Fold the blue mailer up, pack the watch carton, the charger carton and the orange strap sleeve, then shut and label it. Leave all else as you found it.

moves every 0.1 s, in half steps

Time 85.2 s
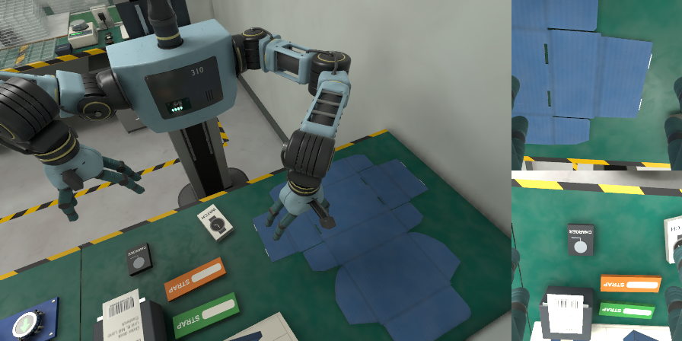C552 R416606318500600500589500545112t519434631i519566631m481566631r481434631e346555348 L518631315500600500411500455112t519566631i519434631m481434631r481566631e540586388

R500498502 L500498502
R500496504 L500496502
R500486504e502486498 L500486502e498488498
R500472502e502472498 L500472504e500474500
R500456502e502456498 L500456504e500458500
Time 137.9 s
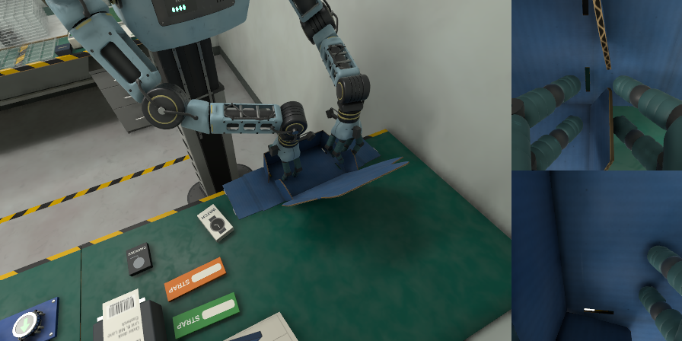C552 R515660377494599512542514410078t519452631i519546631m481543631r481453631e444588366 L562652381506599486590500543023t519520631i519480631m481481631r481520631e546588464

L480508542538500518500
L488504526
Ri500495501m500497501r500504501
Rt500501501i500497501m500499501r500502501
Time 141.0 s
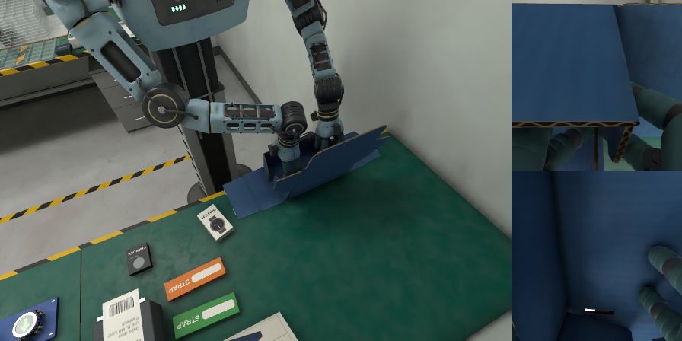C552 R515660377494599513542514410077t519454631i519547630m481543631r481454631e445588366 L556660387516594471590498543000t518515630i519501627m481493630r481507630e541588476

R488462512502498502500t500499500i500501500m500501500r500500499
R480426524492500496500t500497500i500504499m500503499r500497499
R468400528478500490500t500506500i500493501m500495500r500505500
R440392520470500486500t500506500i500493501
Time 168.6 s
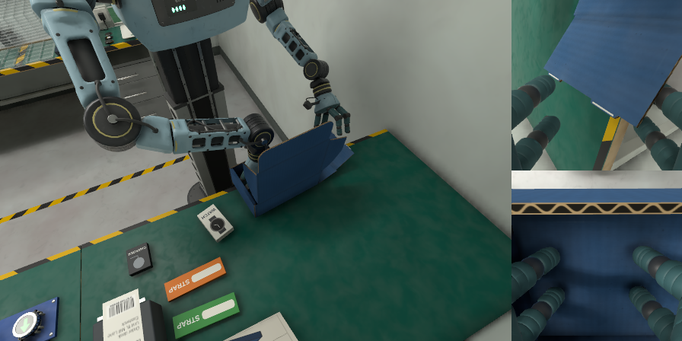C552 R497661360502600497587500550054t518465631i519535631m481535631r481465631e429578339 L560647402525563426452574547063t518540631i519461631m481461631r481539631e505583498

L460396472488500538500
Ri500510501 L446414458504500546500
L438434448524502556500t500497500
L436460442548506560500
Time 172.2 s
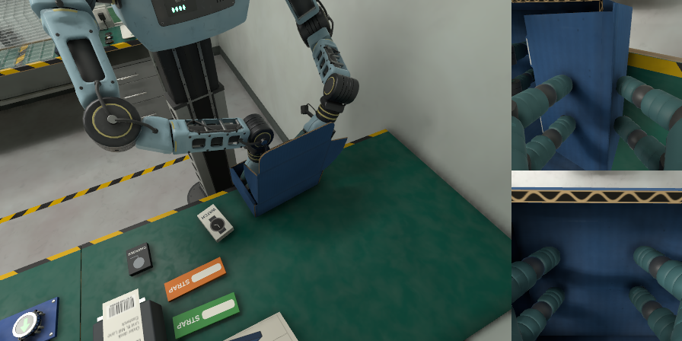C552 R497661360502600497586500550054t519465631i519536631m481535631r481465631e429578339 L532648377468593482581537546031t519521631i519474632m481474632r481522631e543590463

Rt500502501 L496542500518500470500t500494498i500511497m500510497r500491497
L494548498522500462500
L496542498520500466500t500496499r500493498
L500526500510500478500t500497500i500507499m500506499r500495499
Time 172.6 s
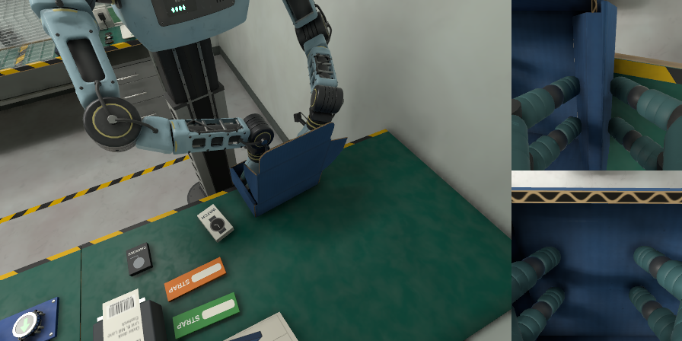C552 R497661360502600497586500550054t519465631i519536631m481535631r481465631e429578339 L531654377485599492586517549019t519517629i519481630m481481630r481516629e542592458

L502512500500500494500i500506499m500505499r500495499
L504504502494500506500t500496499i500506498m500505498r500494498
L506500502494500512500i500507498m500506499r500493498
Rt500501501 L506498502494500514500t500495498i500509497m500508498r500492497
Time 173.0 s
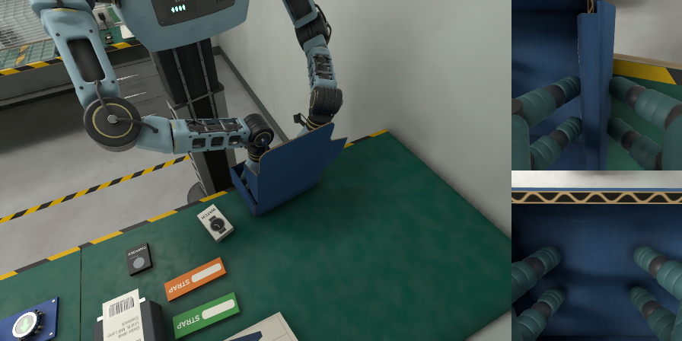C552 R497661360502600497586500550054t519465631i519536631m481535631r481465631e429578339 L532655377483598490585520548017t519515629i519482630m481482630r481515629e542592458

L504496502492500514500i500510497m500509497r500491497
L504496502492500514500t500495498i500512496m500511496r500490497
L504494502492500514500t500494498i500513495m500512495r500489496
Lt500493497i500514494m500513495r500488495
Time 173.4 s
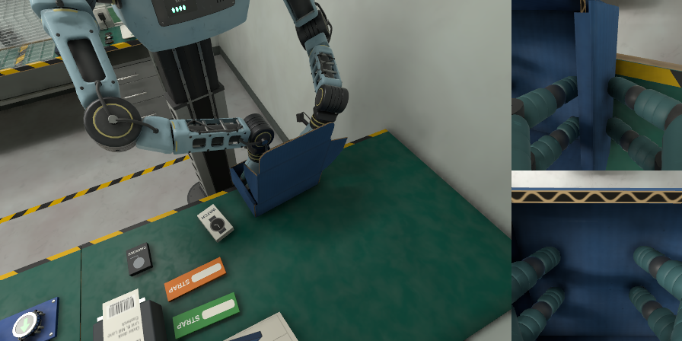C552 R497661360502600497587500550054t519465631i519535631m481535631r481465631e429578339 L532654377476596487584528547016t519515629i519482630m481482630r481514629e542591460

Li500515494m500515494r500487495
Lt500492497i500517493m500516494r500486494
Lt500491497i500518493m500517493r500485494
Lt500491496i500519491m500518492r500484492
Lt500490496i500520491m500519492r500482492
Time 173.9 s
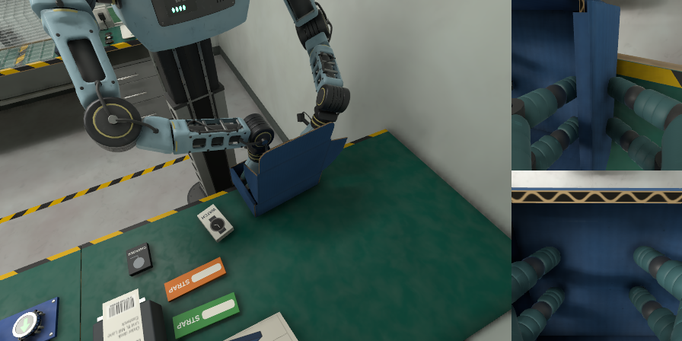C552 R497661360502600497587500550054t519465631i519535631m481535631r481465631e429578339 L532654377474596486583529547015t519514629i519483630m481483630r481514629e542591461

Rt500500502 L502494500498500504500t500489495i500521490m500520491r500481491
L502494500496500508500i500522490m500521490r500480491
Ri500511502 L504492502492500512500t500488495i500523489m500522490r500479490
Rt500500501 L504490502490500516500t500487494i500524488m500523489r500478489
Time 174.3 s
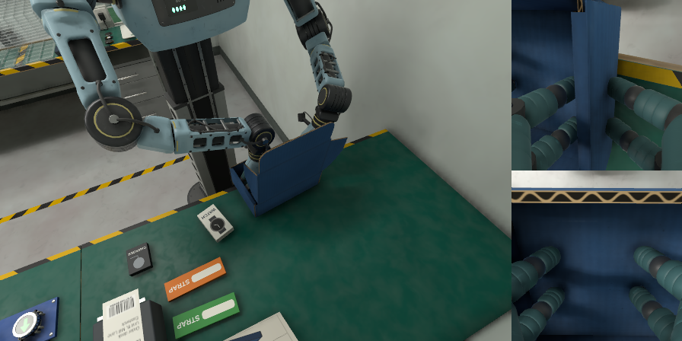C552 R497661360501600497586501550055t519465632i519536631m481535631r481465631e429578339 L532654377472595485582532547014t519514629i519483630m481483630r481514629e542591461

L504488502490500514500t500486494i500525487m500524488r500477488
Lt500486493m500524487r500476487
Rt500501500i500511501 Lt500486493i500523487r500475486
Lt500483492i500522488m500522488r500473485
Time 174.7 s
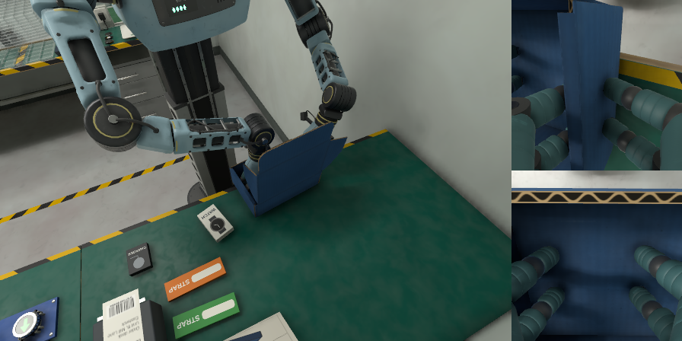C552 R497661360502600497586500550056t518464632i519536632m481535631r481465631e429577339 L532654377466592481580539545005t519511628i519490628m481490628r481511628e543590463

hold
Rt500502500
Li500523487
Ri500509501
Rt500502500 L498498498506500492500
L494504498518500472500
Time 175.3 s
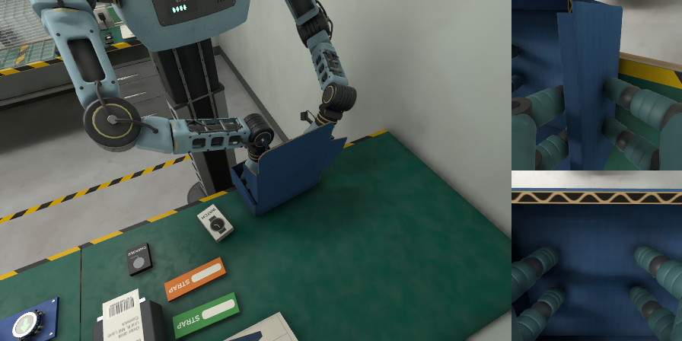C552 R497661360502600498586499550056t518464631i519536632m481535631r481465631e428578339 L532654378467593481581538546005t519511628i519490629m481489629r481511629e543590463

Rt501503500i500509500 L492508496526500454500
L492510496528500448500
L492512496528500452500
Ri500508501 L494514496526500456500
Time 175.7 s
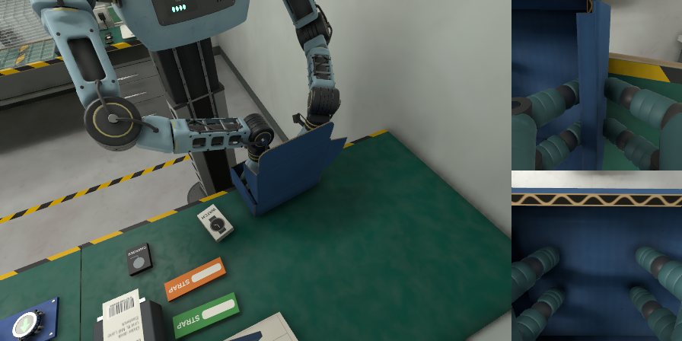C552 R497661360502600497586500550057t519465631i519537631m481535631r481465631e429578339 L532655377491599495587510549003t519511628i519491628m481491628r481510629e542592456

Ri500507501 L496514498518500468500t500491496i500512494m500512494r500484492
L500508500506500488500t500499499i500501500m500500501r500498499
Rt500502501i500506501 L502500502498500504500t500501499i500497501m500497501r500501499
L504490502t500503500i500494502m500495502r500503500
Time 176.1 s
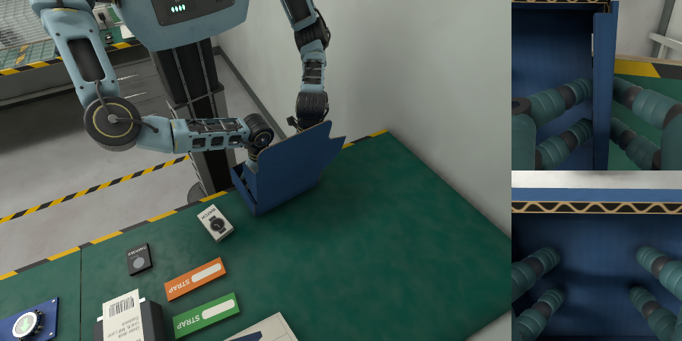C552 R497661360502600497586500550057t519465631i519537631m481535631r481465631e429578339 L532655377503600501587497549006t519513628i519491627m481490628r481513629e541592452

Ri500505501 L504468504498500506500t500508501i500489502m500490502r500508501
L506436504t500511502i500486502m500487502r500511501e510494508
L510416508t500509502i500489502m500489502r500510501
Ri500504502 L518416512r500506501
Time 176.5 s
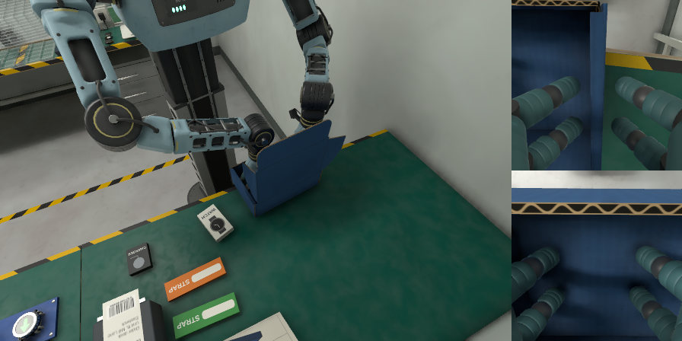C552 R497661360502600497586500550057t519465631i519537631m481535631r481465631e429578339 L532647377500600499587500549028t519523630i519479630m481479630r481522630e542591453

L526440516t500502501i500497501m500496501r500503501
L526474516i500498501
L522506512
Ri500504501 L514530508
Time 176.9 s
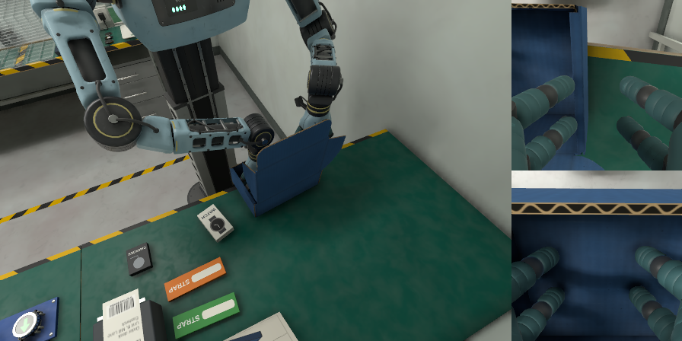C552 R497661360502600497586500550057t519464631i519537631m481535631r481465631e429578339 L536640380500600500587500549033t519525631i519475631m481476631r481525631e545590456

Ri500503501 L506536504
Rt500503501
hold
Lm500498501
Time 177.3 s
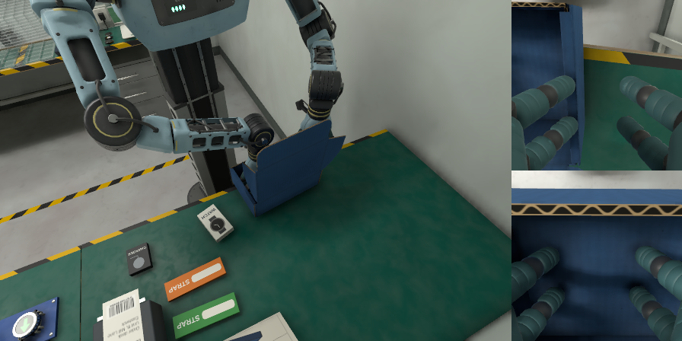C552 R497661360502600497587500550057t518464631i519537631m481535631r481465631e429578339 L537643380500600499587501549033t519525631i519476630m481477630r481525631e545590456

Ri500502501 L502512502
Li500498501
Rt501503501i500501501 Lm500497501
Lm500497502
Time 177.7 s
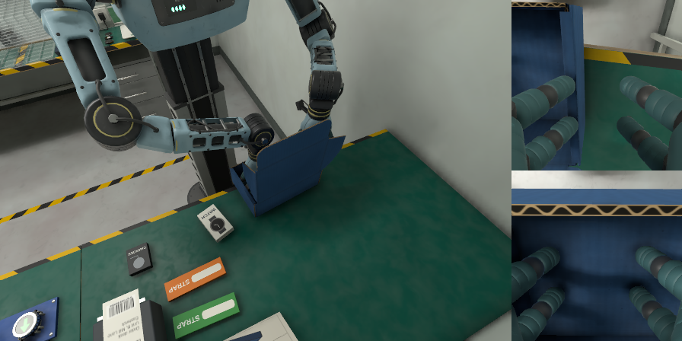C552 R497661360502600497587500550057t518465631i519537631m481535631r481465631e429578339 L537643380499600499587501549033t519525631i519476630m481477630r481525631e545590456

Li500498502m500496502
hold
Ri500500501 Li500497502
Lm500496502
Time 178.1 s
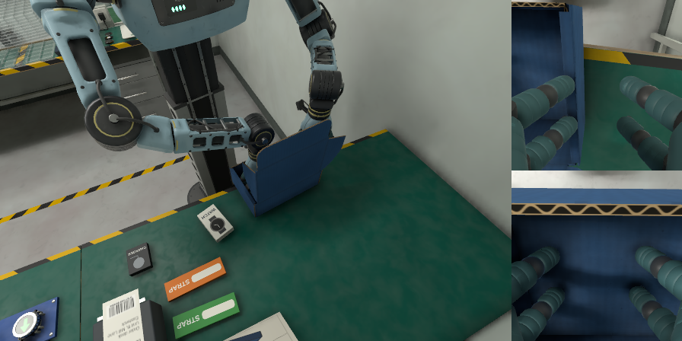C552 R497661360502600497586500550056t519464631i519537631m481535631r481465631e429578339 L537643380499600499587501549033t519525631i519475631m481476631r481525631e545590456

L502510502t500503500i500495501m500493501r500502500
Ri500499501 L526490514492516506500t500514500i500482501m500480501r500514500
L558462532480540518500i500480500m500478500
L598444542468560528500i500480499m500479499
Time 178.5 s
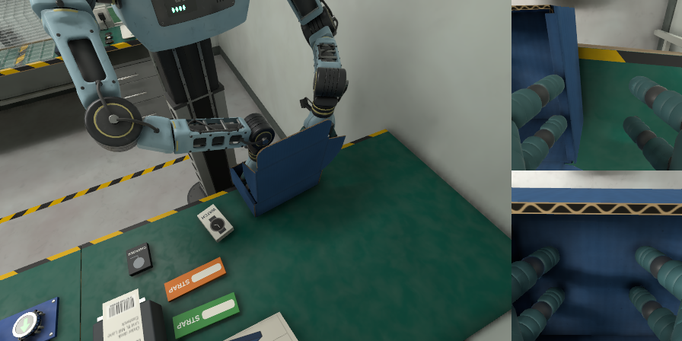C552 R497661360501600497586500550056t519464631i519537631m481535631r481465631e429578339 L540642382495600496590506543055t519535631i519464632m481463632r481533631e548587460

L628440536462572532500i500495499m500496499e566422580
Rt500504500i500499501 L648456506458574534500i500502499m500504499e552442528
Ri500499501 L656472466458574534500i500506500
Ri500499501 L632486418458572534500
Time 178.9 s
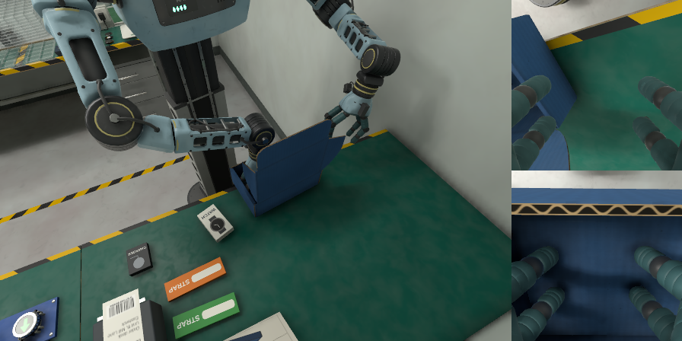C552 R497661360502600497586500550056t519464631i519536631m481535631r481465631e429578339 L562634384471594482596529500064t519539631i519459631m481459631r481539631e557578467

L596494376458570532500
L538496368464558526500
Rt500505500i500499501 L480494390476538514500
Rt500506500 L442494432
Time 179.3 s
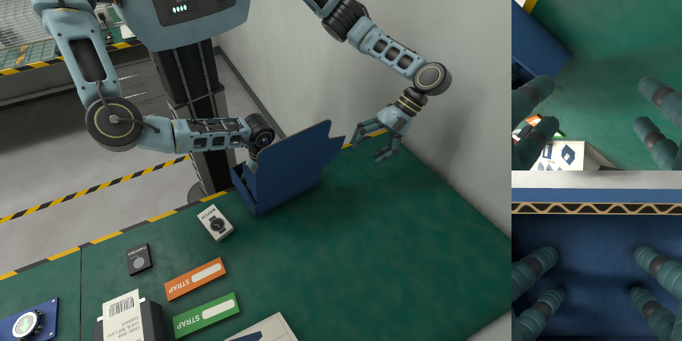C552 R497661360502600497586500550056t519463631i519536631m481535631r481465631e429578339 L572633365449583477583541462062t519539631i519461631m481460631r481539631e559577442

L434496472
Ri500498501 L442498508500498498500
L454500540504490502500
L454502560510476506500
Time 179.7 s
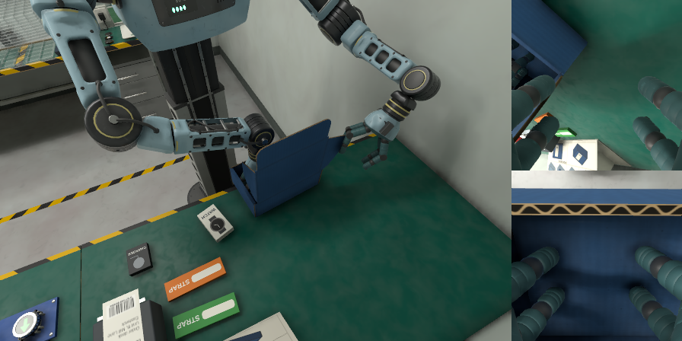C552 R497661360502600497587500550057t518464631i519536631m481535631r481465631e429578339 L562633364449583476583540461062t519539631i519461631m481461631r481539631e557580445

Rt500506500i500497501 L444502572516460510500
L430502568522446512500
L414500558524438516500
L404502538520430514500m500497501
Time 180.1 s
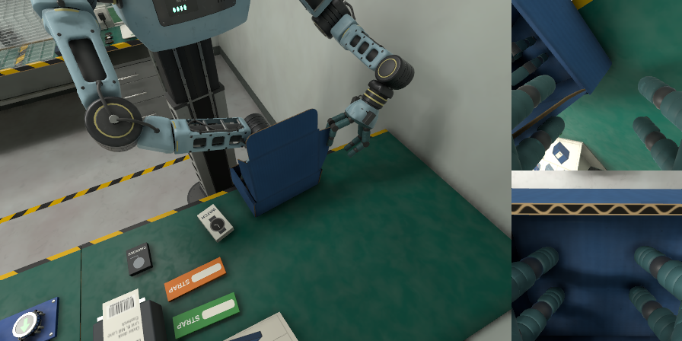C552 R497661360502600497587500550057t518464631i519536631m481535631r481465631e429578339 L553633374452583472588547489062t519539631i519461631m481466630r481539631e554582462

Rt501507501 L398502518508422510500m500494501
L402502494496418502500m500491501e436522580
L410504476488416496500m500488501e420534564
Rt500508500i500497501 L424502460484420494500m500487501e408542540
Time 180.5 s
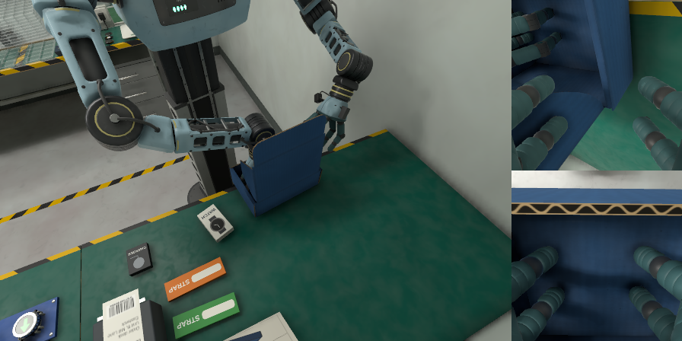C552 R497661360501600497586500550056t519463631i519536631m481535631r481465631e429578339 L538634375467583455582549529062t519539631i519461631m481466631r481539631e545585476

L442500452482426492500m500488501e400548518
Rt500508500 L464498448484442492500m500490500
L486498446490464494500
L502500450
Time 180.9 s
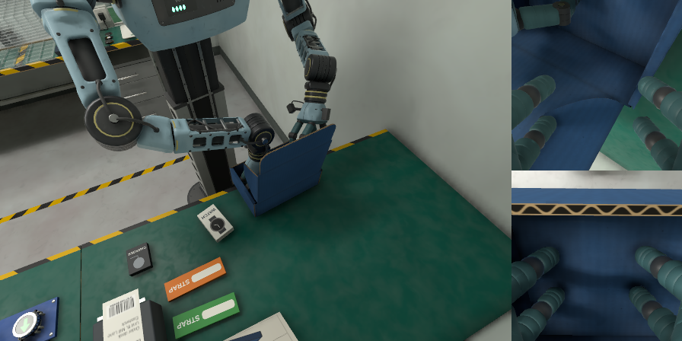C552 R497661360502600497587500550056t519464631i519537631m481535631r481465631e429578339 L531633368488579440570549552061t519539631i519461631m481457631r481539631e531592476

Ri500495501 L512502456m500497500
L512502468m500499500
Lm500500501
Rt500508500i500494501 Lm500501500
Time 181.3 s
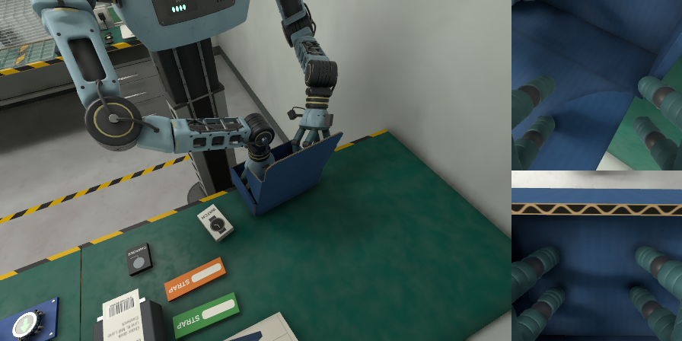C552 R497661360502600497587500550056t519464631i519537631m481535631r481465631e429578339 L533633362490579439569549553061t519539631i519461631m481457631r481539631e531594471

Lm500501500
Lm500502500
Lm500502500
Ri500493501 L494502516m500503500
L482502546m500504500
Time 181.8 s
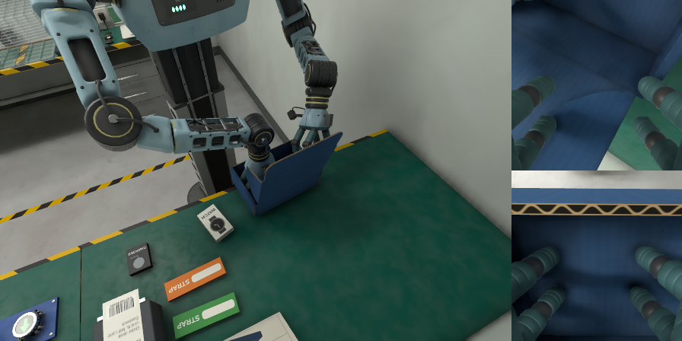C552 R497661360502600497587500550056t519464631i519537631m481535631r481465631e429578339 L532633363490579439569549553061t519539631i519461631m481458631r481539631e531594471

R496510502t500506500i500495501m500502500r500498500 L466500582
R496490502t500505500 L454494610m500503499e476456612
R514476496488502494500 L466486618510492504500m500502499e476452604
R546470486474502486500t500501500i500496500 L492474606526480512500
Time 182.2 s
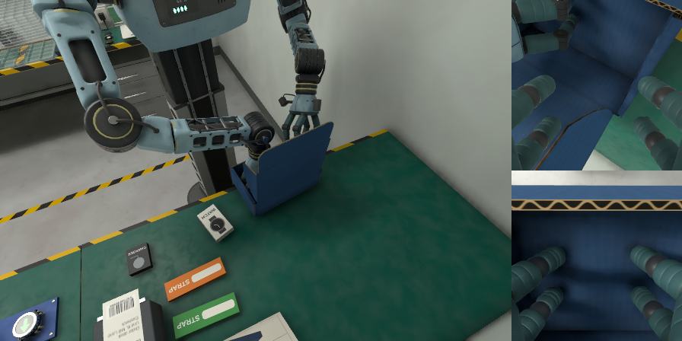C552 R498659359503600494587500549048t519469631i519533632m481537631r481463631e429578338 L527632379491580441567549556061t519539631i519461631m481462631r481539631e528588487

R568472474466502482500t500495500i500502499 L520466590542468520500m500499500
R570486460468500482500t500494500i500504499m500501500 L538462578552460524500
R556494448478502488500i500505499 L546462574556458524500
R540498442488506492500t500497500 L548460572558458524500
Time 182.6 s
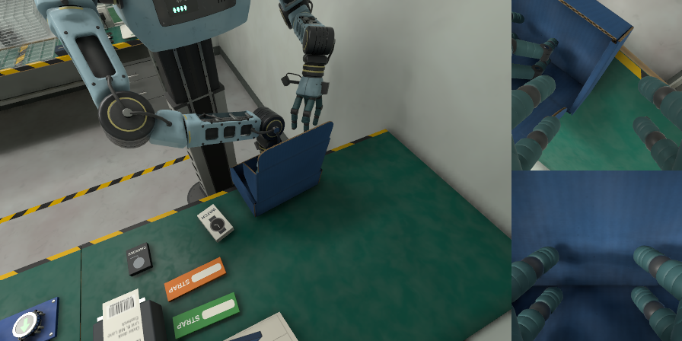C552 R509657353511597479587501549057t519464631i519536631m481537631r481463631e435576340 L533627393490592462547538580061t519539631i519461631m481461631r481539631e530586490

R528498438494510496500e518486500 L538466560548464520500
R522500438498514498500e518486498 L522478540532476514500
R518500442498514498500
R512500452498512498500
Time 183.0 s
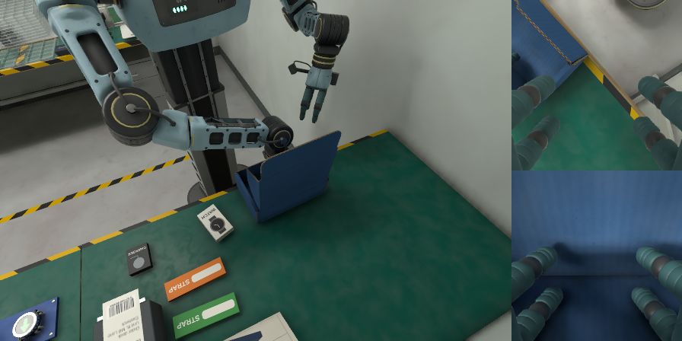C552 R513657343510597477591500542059t519463631i519538631m481537631r481463631e438574340 L537623400486596477533527590061t519539631i519461631m481461631r481539631e533586486

R504494476504508500500
R494484506512506504500
R488480522516502506500
R488484520
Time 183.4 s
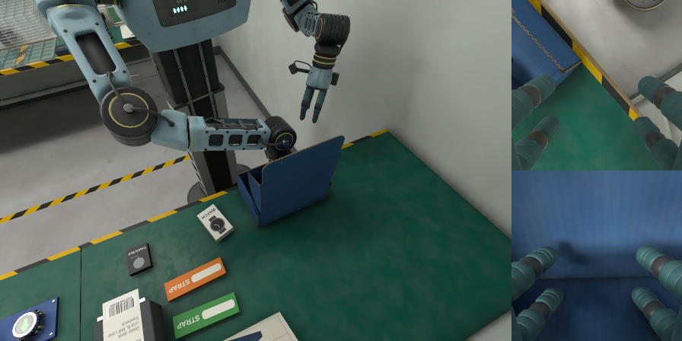C552 R513655343508598482592500540059t519463631i519538631m481537631r481463631e438574340 L537623400486596477533526591061t519539631i519461631m481461631r481539631e533586486

R492492510506500504500
hold
R498500502
hold
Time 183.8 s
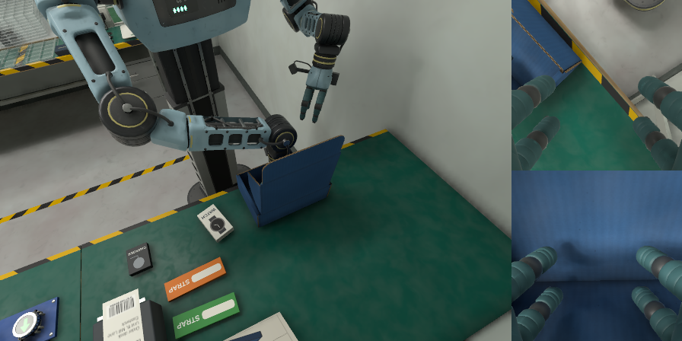C552 R512654344506598484592501540059t519463631i519538631m481537631r481463631e438574339 L537623400486596477533526591061t519539631i519461631m481461631r481539631e533586486

hold
hold
R496500502
R494498502 L496500502
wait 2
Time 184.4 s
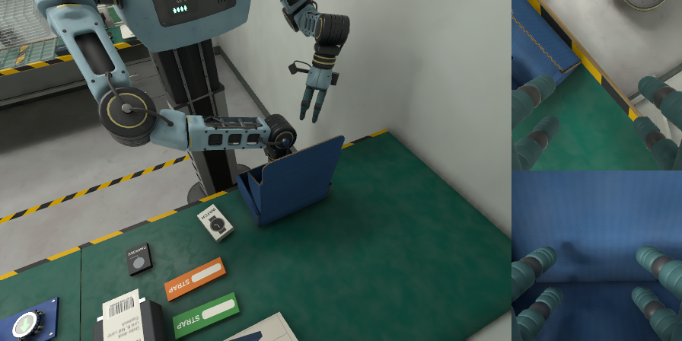C552 R512654344506598484592501540059t519463631i519538631m481537631r481463631e438574339 L537623400486596477533526591061t519539631i519461631m481461631r481539631e533586486

hold
R498500502
hold
R498494502t500494500i500506500m500506500r500494500
R496466502t500490500i500509500m500510500r500490500
R494430508i500509500m500509500
R486394524504496500500
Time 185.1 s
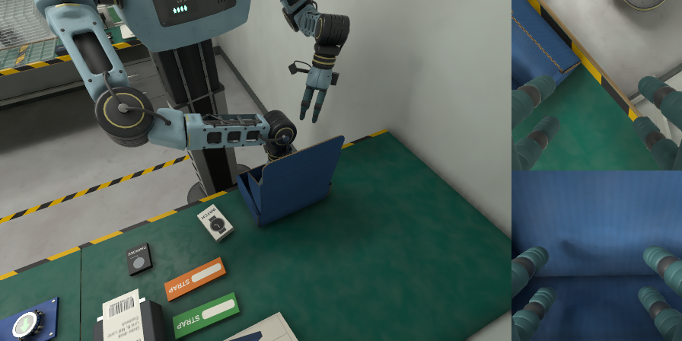C552 R512650345507598484592500540074t519455631i519544631m481545631r481456631e437572338 L537624400486596477533526591061t519539631i519461631m481461631r481539631e533586486

R476378548506490502500
R458396582508484506500e482472472
R436426606510482508500
R402462598510480508500
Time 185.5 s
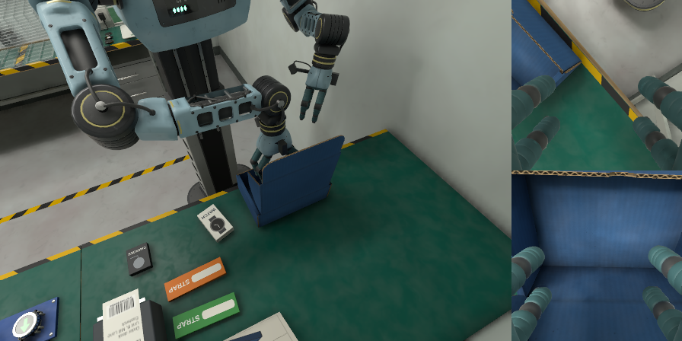C552 R506633355506599488589500546078t519453631i519547631m481547631r481453631e433568333 L536624400486596477533526591061t519539631i519461631m481461631r481539631e533586486

R372482570510480508500
R350494522512480508500
R340500482512480510500
R342500448512480510500
